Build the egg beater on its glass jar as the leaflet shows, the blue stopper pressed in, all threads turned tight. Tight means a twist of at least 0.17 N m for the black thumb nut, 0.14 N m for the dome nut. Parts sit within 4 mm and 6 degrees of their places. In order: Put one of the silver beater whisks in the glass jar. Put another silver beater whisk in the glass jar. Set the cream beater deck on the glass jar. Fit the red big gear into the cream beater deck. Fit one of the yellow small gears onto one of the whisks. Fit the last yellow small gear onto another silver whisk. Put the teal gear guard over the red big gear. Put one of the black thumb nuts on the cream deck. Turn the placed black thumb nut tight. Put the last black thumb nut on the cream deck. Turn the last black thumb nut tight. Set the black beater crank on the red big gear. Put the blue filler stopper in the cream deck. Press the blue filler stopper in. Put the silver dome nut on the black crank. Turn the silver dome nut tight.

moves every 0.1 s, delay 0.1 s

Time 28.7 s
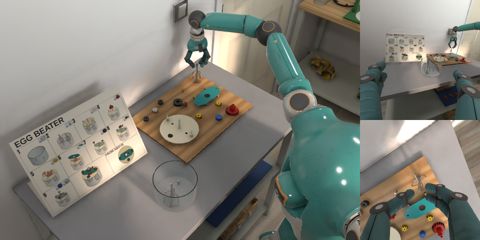C546 R520760586505600506594493533020t500481645i512518647m488518646e583695548 L517742351452508587588500548126t500575645i512426647m488426647e606779300

hold
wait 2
Rt500504500i500495500m500496500
hold
Ri500495500
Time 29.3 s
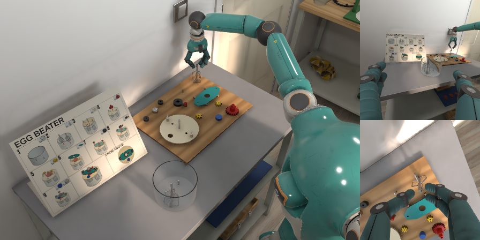C546 R520761586505600506594494533017t500482645i512516647m488517646e583695548 L517742351452508587588500548126t500575645i512426647m488426647e606779300

Rt500504500i500495500m500496500
Rt500504500i500495500m500496500
Ri500495500m500496500
Rt500504501i500495500m500496501
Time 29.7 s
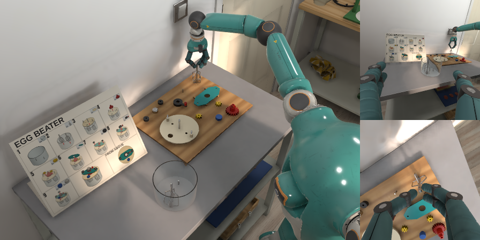C546 R520761586505600506594494533007t500487645i512511647m488512646e583695548 L517742351452508587588500548126t500575645i512426647m488426647e606779300

Rt500504501i500495500m500496501
Rt500504500i500495500m500495500
Rt500506500m500494500
Rt500504498i500497498m500497498
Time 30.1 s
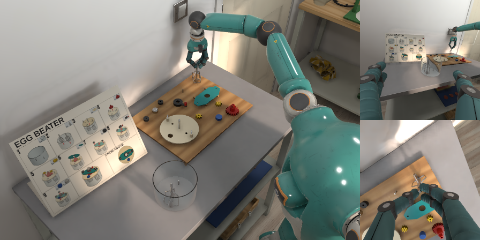C546 R520761586505600506594494533000t500490646i512507647m488508647e583695548 L517742351452508587588500548126t500575645i512426647m488426647e606779300

Rt500507496i500494496m500496497
Rt500509494i500490494m500494496
Ri500490495
R500497499i500490496
